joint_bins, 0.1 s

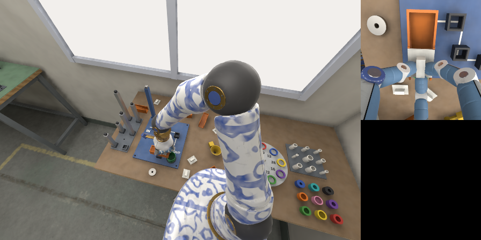R joints -35 31 22 124 -20 27 101, 274 317 117, -1 5 -100, 87 -48 -4, 10, tips 0 -14 145, 10 7 145, -11 7 145. Torso joints 580. Base. Camera 10 168 813, 55 13 -82, 24 -97 0

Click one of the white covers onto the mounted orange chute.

129 127 129 128 129 129 127 0 128 128 128 128 128 128 128 128 128 128 128 128 128
